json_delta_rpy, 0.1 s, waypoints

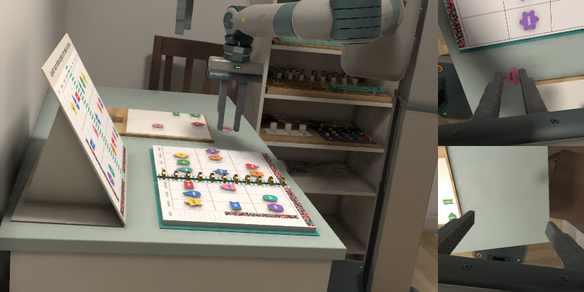R 624 -16 232, 0 0 -100, 0 -100 0, 128. L 417 430 61, 0 -1 -100, 97 23 0, 30. Base. Camera 300 2033 478, 8 -96 -28, -99 -12 11

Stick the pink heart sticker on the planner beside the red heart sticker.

{"right": {"position": {"x": -0.1, "y": 0.0, "z": 0.2}, "rotation": {"roll": 0.0, "pitch": -0.1, "yaw": 0.0}}, "left": {"position": {"x": -40.8, "y": 74.4, "z": 0.0}, "rotation": {"roll": 0.3, "pitch": 0.2, "yaw": -1.0}, "grip": 0.19}, "base": {"forward": 0.3, "left": 0.5, "turn_left": 0.0}}
